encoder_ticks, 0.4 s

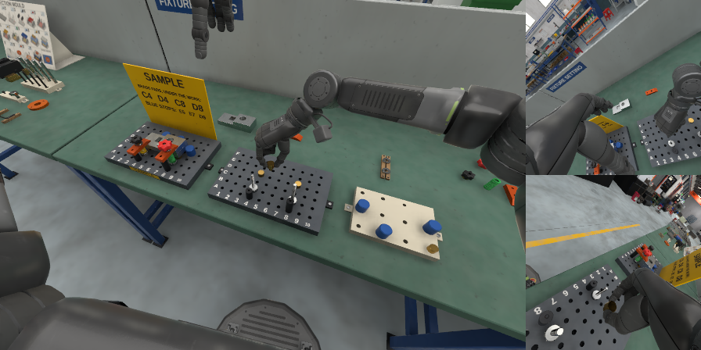R joints 97 14 -102 80 125 -54 -49, 448 74 132, 0 0 -100, -21 98 0, 6, tips 16 32 124, 15 61 126, 6 45 62, -10 43 56, -22 42 51. L joints 120 42 -72 103 87 -104 60, 429 167 429, 0 0 -100, -100 0 0, 96, tips 15 12 123, 21 -106 124, 4 -106 125, -13 -107 122, -28 -104 102. Torso joints 338. Base. Head 12 50. Camera 75 17 544, 62 13 -77, 20 -98 0
3157,2212,888,2957,3475,1436,1494,6,16,32,124,15,61,126,6,45,62,-10,43,56,-22,42,51,3418,2521,1224,3222,3043,868,2735,96,15,12,123,21,-106,124,4,-106,125,-13,-107,122,-28,-104,102,338,0,0,2048,2182,2615

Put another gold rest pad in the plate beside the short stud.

3081,2121,861,2853,3452,1495,1472,0,17,49,118,19,45,120,6,45,63,-10,43,56,-22,42,51,3418,2520,1224,3222,3043,868,2736,96,15,12,123,21,-106,124,4,-106,125,-13,-107,122,-28,-104,102,338,0,0,2048,2180,2614
